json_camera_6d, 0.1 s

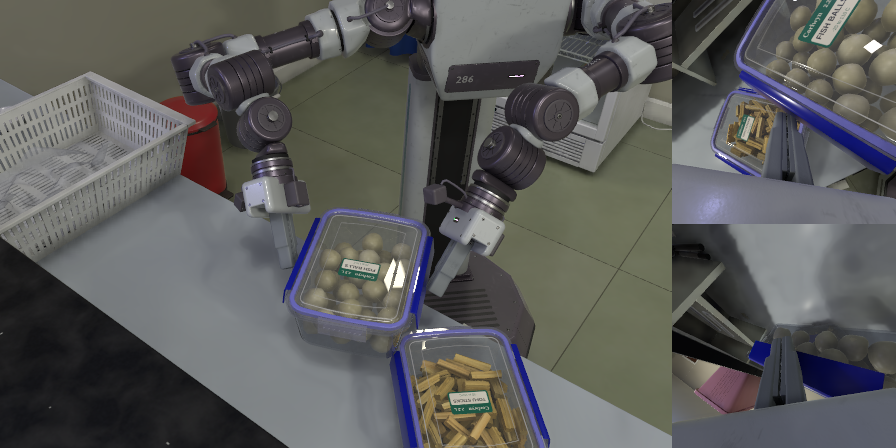R -66 72 1000, 19 98 -11, 49 0 87, 0. L 134 104 962, -50 87 4, -14 -13 98, 0. Camera 863, 0 -76 -64
{"right": {"position": [-0.066, 0.072, 1.000], "rotation": [-0.853, 0.216, 0.475, 0.486, 0.001, 0.874], "gripper": 0.000}, "left": {"position": [0.134, 0.104, 0.962], "rotation": [-0.856, -0.482, -0.188, -0.142, -0.130, 0.981], "gripper": 0.000}}

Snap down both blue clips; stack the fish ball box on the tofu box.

{"right": {"position": [-0.017, 0.097, 0.962], "rotation": [-0.859, 0.298, 0.417, 0.430, -0.025, 0.903], "gripper": 0.000}, "left": {"position": [0.156, 0.114, 0.943], "rotation": [-0.846, -0.475, -0.241, -0.203, -0.131, 0.970], "gripper": 0.000}}
